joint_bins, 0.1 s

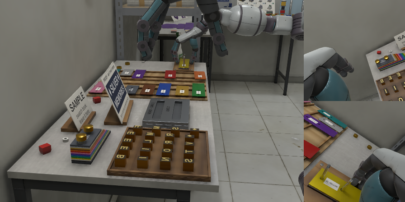R joints 18 62 11 108 58 -59 10, 635 -557 37, 5 2 -100, 100 3 5, 46, tips 21 24 154, 30 90 155, 6 90 155. L joints 61 95 -23 127 72 -70 50, 580 468 291, 0 0 -100, -98 -20 0, 119, tips 22 14 152, 30 -130 154, 6 -130 154. Torso joints 440. Base. Camera 545 1114 415, 14 -93 -34, -99 -15 0

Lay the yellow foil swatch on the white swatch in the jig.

128 128 128 128 128 128 128 104 128 127 128 128 129 128 128 129 128 128 128 128 128 128 128 128 255 128 128 128 128 128 128 128 128 128 128 128 128 128
